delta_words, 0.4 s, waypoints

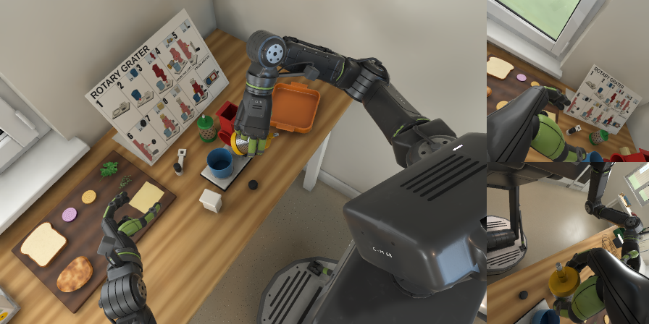R -12 720 438, -13 99 7, -15 5 -99, 44, tips 16 17 124, 24 75 125, 6 77 125, -10 42 56, -22 42 51. L -280 728 284, 37 36 86, 93 -19 -32, 76, tips 15 -3 125, 23 -93 126, 6 -94 125, -10 -40 66, -21 -39 59. Base. Camera 1003, -5 88 46, 100 6 0

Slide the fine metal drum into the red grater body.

R left 15 down 5 near 13 tipaway 12 ccw 21 tipleft 12 close 15t502528493i499488497m500484496r500500501l500500500 L right 58 down 69 away 67 tipaway 10 cw 18 tipright 12 open 5t500504499i500499499m500499500r500500500l500500501 B500500500
